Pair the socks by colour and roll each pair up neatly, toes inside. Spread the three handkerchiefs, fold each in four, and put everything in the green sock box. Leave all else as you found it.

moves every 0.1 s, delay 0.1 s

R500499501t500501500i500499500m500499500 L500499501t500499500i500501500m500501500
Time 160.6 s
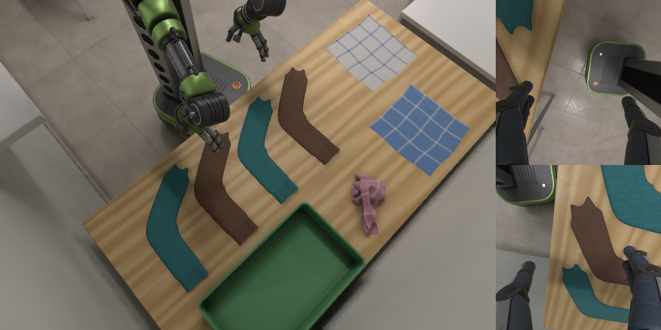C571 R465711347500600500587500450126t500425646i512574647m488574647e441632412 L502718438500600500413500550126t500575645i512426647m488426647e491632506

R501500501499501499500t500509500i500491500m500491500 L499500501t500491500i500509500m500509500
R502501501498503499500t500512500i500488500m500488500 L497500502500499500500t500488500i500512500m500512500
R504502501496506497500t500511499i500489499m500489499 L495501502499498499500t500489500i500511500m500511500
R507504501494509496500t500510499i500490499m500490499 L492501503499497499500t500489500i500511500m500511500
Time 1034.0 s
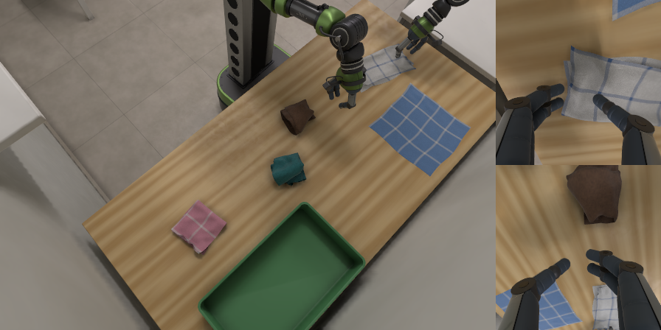C571 R576713382500600500454500589024t500479645i512520647m488520647e507664458 L652736448500600500412499453042t500530645i512471647m488471647e607657514

L499510501
hold
hold
hold
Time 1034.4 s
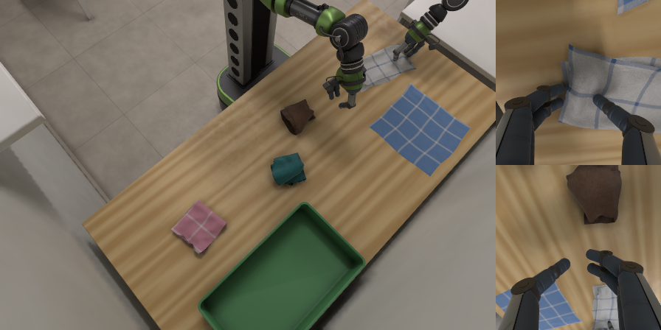C571 R576713382500600500454500589024t500479645i512520647m488520647e507664458 L652738448500600500412499453042t500530645i512471647m488471647e608656514

hold
L499501501
L499503500
L499504500
L500504500
L500505501
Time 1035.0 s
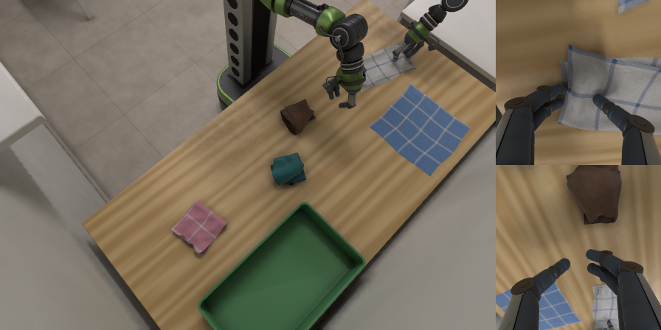C571 R576713382500600500454500589024t500479645i512520647m488520647e507664458 L652739448500600500412499453042t500530645i512471646m488471646e608656513

hold
Lt500500501
Lt500499501
hold
Li500499501
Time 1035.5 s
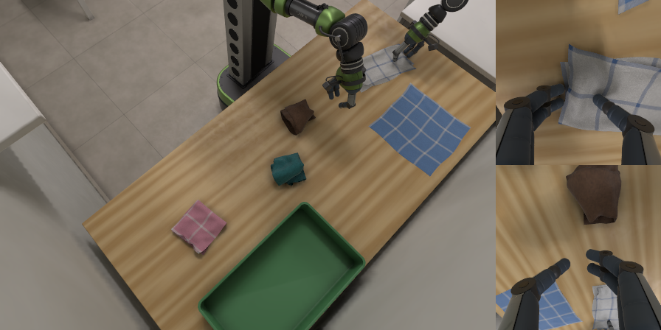C571 R576713382500600500454500589024t500479645i512520647m488520647e507664458 L652739448499600499412499453042t500530645i512471646m488471646e609656513

hold
Lm500499501
L499504501t500495500i500504500m500504500
L498504500i500505500
Lt500495500m500505500
L497503500t500495500i500505500m500505500
L496503500t500495500i500505500
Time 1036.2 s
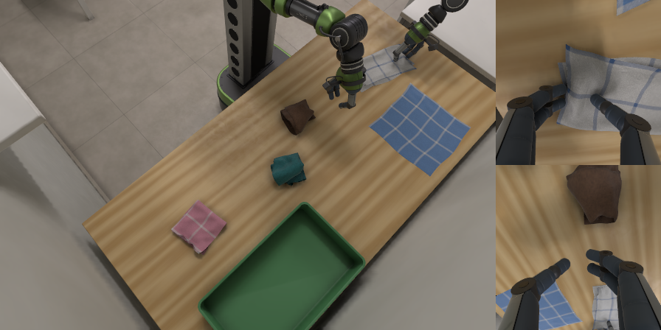C571 R576713382500600500454500589024t500479645i512520647m488520647e507664458 L652739447499600499412499453034t500526645i512475646m488475646e609656513

L495503500i500505500m500504500
L495503500t500496500i500505500m500504500
L496503500t500496500i500505500m500504500
L496504500t500496500i500505500m500504500
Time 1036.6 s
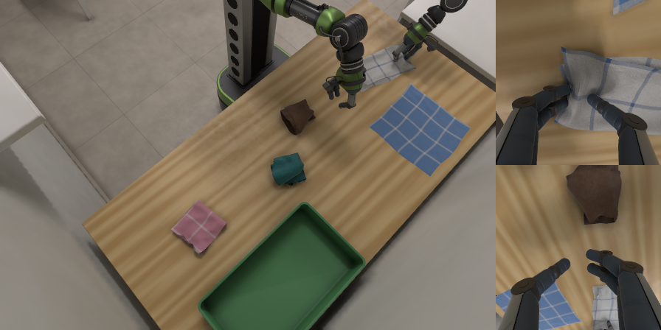C571 R576713382500600500454500589024t500479645i512520647m488520647e507664458 L650739447499600499412499453023t500521645i512481646m488479646e608656513

L496504500t500496500i500505500m500504500
L495503500i500505500m500504500
L495503500t500497500i500505500m500504500
L495504500t500497501i500505500m500504500
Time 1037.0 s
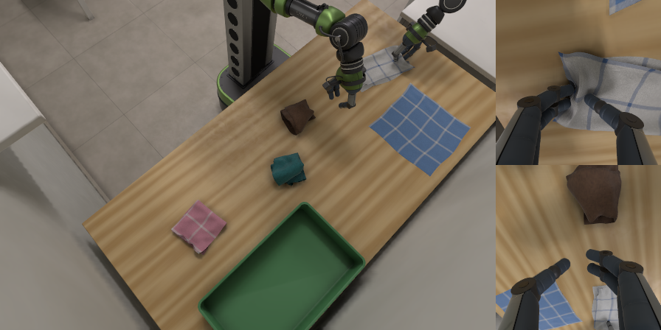C571 R576713382500600500454500589024t500479645i512520647m488520647e507664458 L650739446500600499412499453016t500517645i512485646m488483646e608656513

L495504500t500497501i500505500m500504500
Lt500497501i500504500m500504500
L496504500t500497501i500505500m500504500
L496504500t500497501i500505500m500504500
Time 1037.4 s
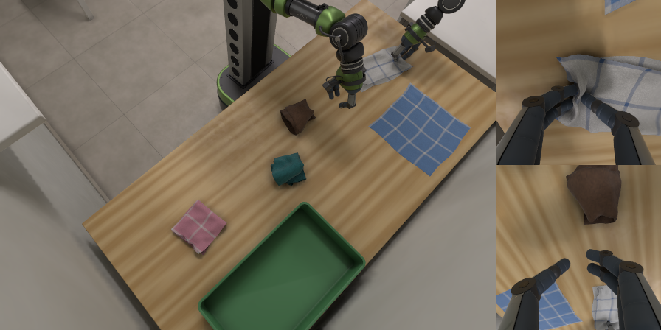C571 R576713382500600500454500589024t500479645i512520647m488520647e507664458 L648739445500600499412499453006t500512645i512490647m488487646e607657513

L495504500t500496501i500505500m500504500
L496504501500500501500t500496501i500505500m500505500
Lt500501500i500506499m500505500
Li500505499m500506500
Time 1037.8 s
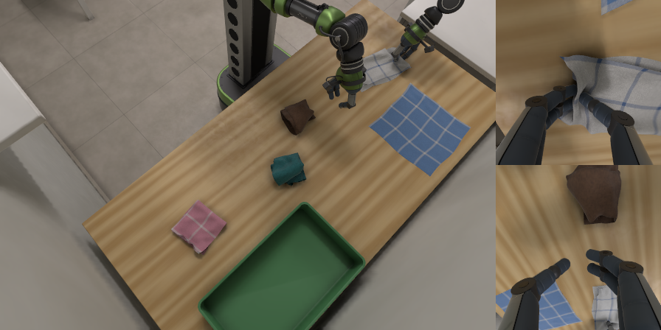C571 R576713382500600500454500589024t500479645i512520647m488520647e507664458 L648739445499600499412499453002t500509646i512491648m488489647e607657513

Li500503499m500507499
L497504502i500501499m500507499
Lm500507499
Lm500507499
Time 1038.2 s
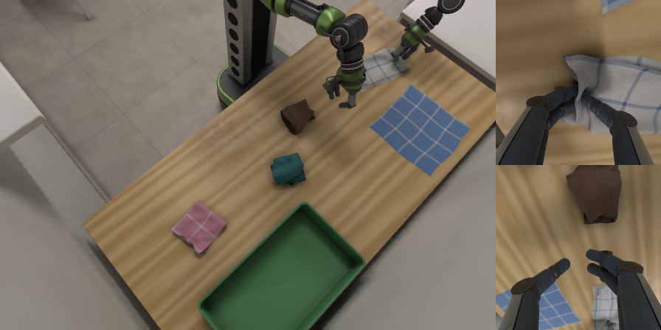C571 R576713382500600500454500589024t500479645i512520647m488520647e507664458 L648739445499600499412499453002t500512646i512492647m488492647e607657513

Lm500507499
Lt500494498i500506498m500506498
Lt500485493i500513494m500512494
Lt500476487i500520490m500519489
Lt500476486i500521489m500520488
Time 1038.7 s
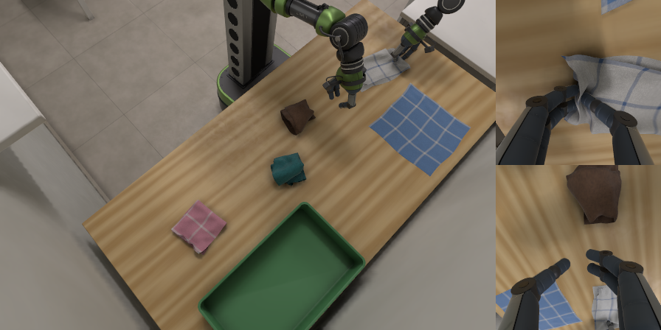C571 R576713382500600500454500589024t500479645i512520647m488520647e507664458 L648739445499600499412499453000t500511645i512493647m488495647e607657513

Lm500520489
hold
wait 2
L498501501501500499500
L497498501502500499500
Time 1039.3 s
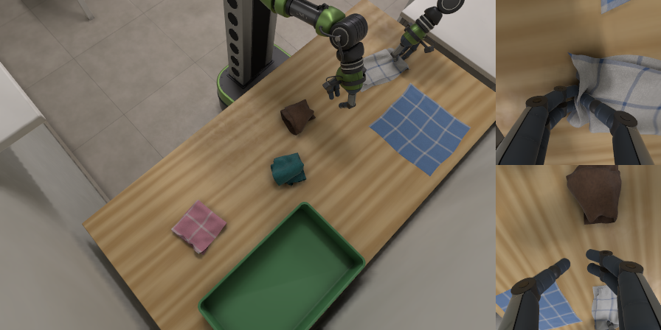C571 R576713382500600500454500589024t500479645i512520647m488520647e507664458 L648739445499600499412498453000t500510644i512493646m488495646e607657513

L497493501502500498500
L496489500502500497500i500520490
L496485499502499496500
L495484499502499496500
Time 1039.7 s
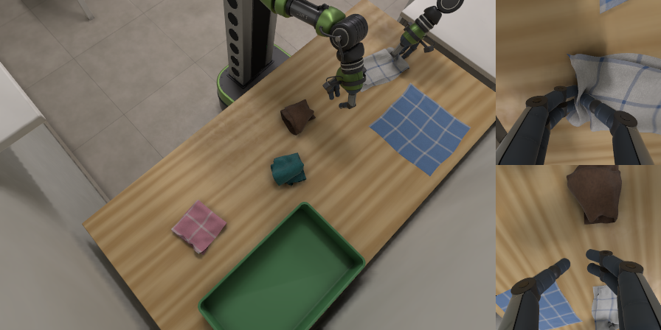C571 R576713382500600500454500589024t500479645i512520647m488520647e507664458 L647737445502600501412502453000t500510644i512493647m488495646e604658514

L495484498503500497500
L493485498502500497500
L492486496502500497500
L492487496502500497500
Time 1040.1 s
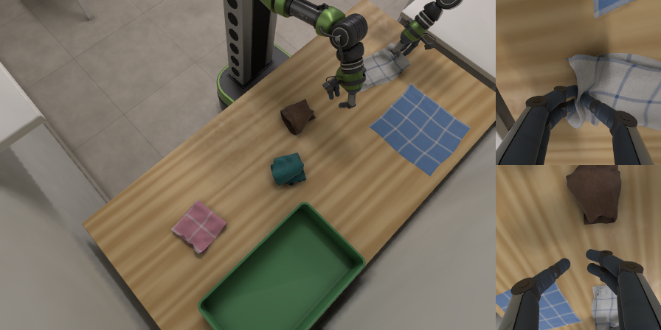C571 R576713382500600500454500589024t500479645i512520647m488520647e507664458 L645732444506600504412507453000t500510644i512493647m488495647e602659515

L492489496
L493492498501500498500
L495495499
hold
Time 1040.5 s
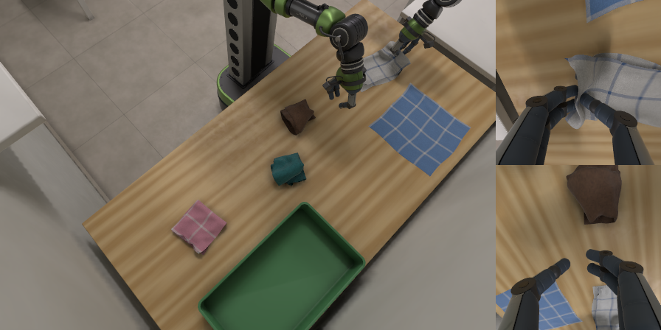C571 R576713382500600500454500589024t500479645i512520647m488520647e507664458 L643729443508600505412510453000t500510644i512493647m488495647e601659515

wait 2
L500500501
hold
L499499501
R498499500 L496497500500500499500
R497499499 L492494499
